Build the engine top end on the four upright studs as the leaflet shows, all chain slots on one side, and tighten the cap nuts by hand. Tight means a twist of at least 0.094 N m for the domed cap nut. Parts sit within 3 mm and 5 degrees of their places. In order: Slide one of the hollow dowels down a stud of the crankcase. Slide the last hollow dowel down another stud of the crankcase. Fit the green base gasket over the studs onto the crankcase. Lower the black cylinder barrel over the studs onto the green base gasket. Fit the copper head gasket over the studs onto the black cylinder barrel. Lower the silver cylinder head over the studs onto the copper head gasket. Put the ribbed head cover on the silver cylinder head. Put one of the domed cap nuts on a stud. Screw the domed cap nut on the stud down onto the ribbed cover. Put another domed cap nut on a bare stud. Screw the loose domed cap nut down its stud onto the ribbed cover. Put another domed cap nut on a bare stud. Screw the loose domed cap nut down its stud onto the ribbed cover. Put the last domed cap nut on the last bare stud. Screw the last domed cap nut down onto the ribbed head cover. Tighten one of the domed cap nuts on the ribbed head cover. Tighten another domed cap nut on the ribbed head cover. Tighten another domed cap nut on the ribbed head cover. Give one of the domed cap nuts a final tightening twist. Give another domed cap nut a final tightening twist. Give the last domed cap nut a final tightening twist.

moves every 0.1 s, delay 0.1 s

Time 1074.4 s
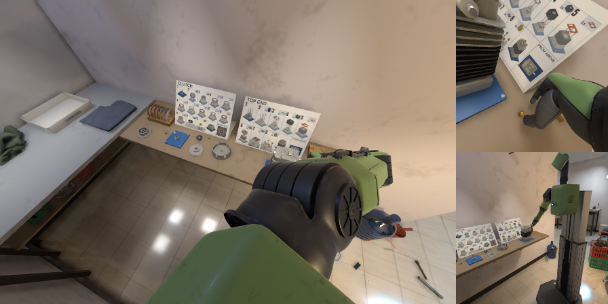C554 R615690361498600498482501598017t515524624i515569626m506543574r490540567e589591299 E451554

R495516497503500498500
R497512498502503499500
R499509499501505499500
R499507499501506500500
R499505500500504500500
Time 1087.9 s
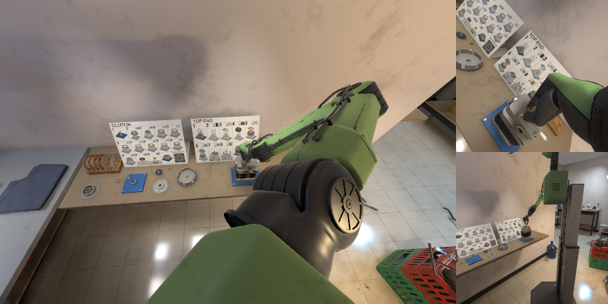C554 R519661355507600502457502590004t517529625i517551626m506545563r490543555e579560330 E451554

hold
R501504502500502502500
R502507503500503504500
R502508502501502504500
R500507501501500503500
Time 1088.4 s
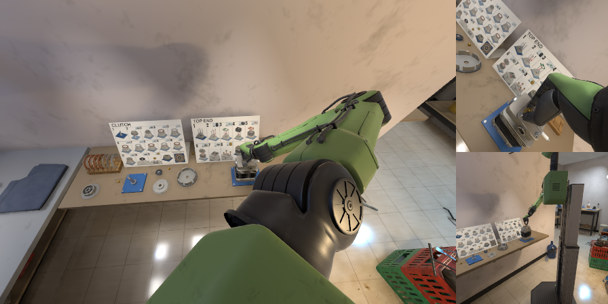C554 R520663356503600502459499591005t518529625i517551626m506545563r490543555e584566324 E451554

R498507500500498502500t500516495i503485493
R498506500500497501500
R498504500500497501500
hold
R500500500500500500500t504515496i499484493
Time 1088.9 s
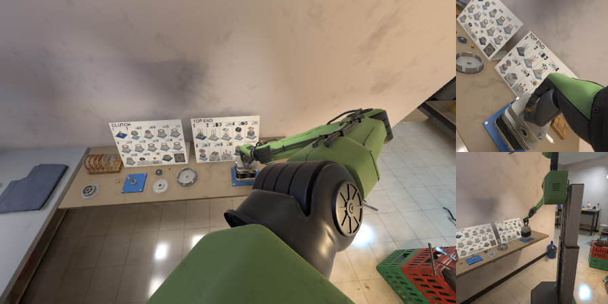C554 R519666356500600502456498590004t515529625i521551625m506545563r490543555e586571319 E451554

hold
Rt506516496
Rt503516496i503485494
hold
R500501500
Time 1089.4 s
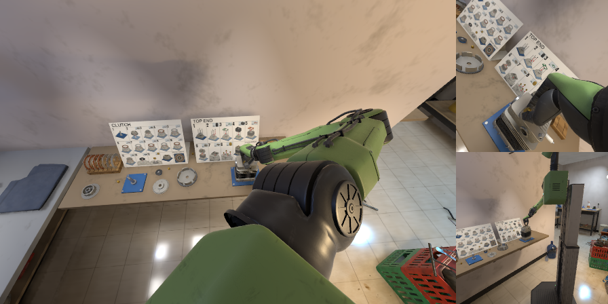C554 R519666356500600502456498590004t519529625i520552626m506545563r490543555e586571319 E451554

R500502499t500515496i500483492
R500502499
R500502500501500500500
R500504500t502516496i503485494
R500504500
